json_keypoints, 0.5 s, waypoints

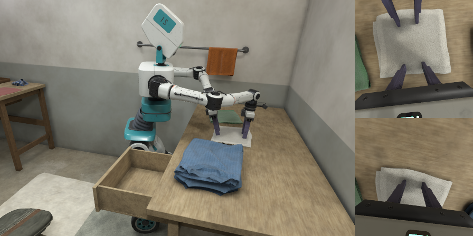R 588 -217 820, -5 1 -100, -26 -97 0, 54. L 429 -175 823, 28 -8 -96, -26 -96 0, 54. Base. Camera 49 -1434 1432, 9 92 -38, 100 -8 3
{"right": {"points": [594.3, -218.9, 940.1, 597.9, -181.5, 820.2, 578.6, -253.2, 820.3]}, "left": {"points": [395.7, -165.2, 937.4, 419.7, -210.4, 822.7, 439.2, -138.7, 822.6]}, "base": [0.0, 0.0, 0.000]}

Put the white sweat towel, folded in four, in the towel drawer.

{"right": {"points": [594.4, -218.9, 935.0, 598.1, -180.1, 815.1, 578.0, -254.7, 815.2]}, "left": {"points": [395.8, -165.2, 933.3, 419.7, -210.4, 818.6, 439.3, -138.7, 818.4]}}
